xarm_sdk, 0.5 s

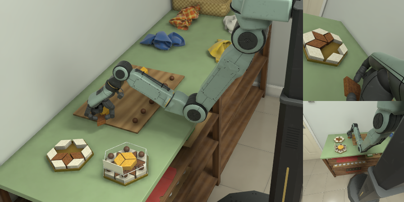R 687 126 851, 0 0 -100, 90 43 -1, 16, tips 23 31 129, 23 80 131, 8 53 78, -14 51 69. Base. Camera -228 1336 1996, 39 -72 -58, -90 -42 -8
arm.set_servo_cartesian([686.8, 125.9, 851.3, -179.7, 0.1, 115.8])
arm.set_gripper_position(121)
arm.move_thumb(22.5, 30.8, 129.2)
arm.move_index(23.0, 79.7, 130.6)
arm.move_middle(8.1, 53.0, 78.0)
arm.move_ring(-14.0, 50.7, 69.2)
base.move(0.0, 0.0, 0.0)

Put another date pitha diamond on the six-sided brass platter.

arm.set_servo_cartesian([709.8, 246.5, 846.7, -180.0, -0.1, 96.1])
arm.set_gripper_position(8)
arm.move_thumb(22.6, 34.6, 127.8)
arm.move_index(23.4, 76.1, 129.5)
arm.move_middle(8.1, 52.5, 78.7)
arm.move_ring(-14.2, 50.9, 69.3)
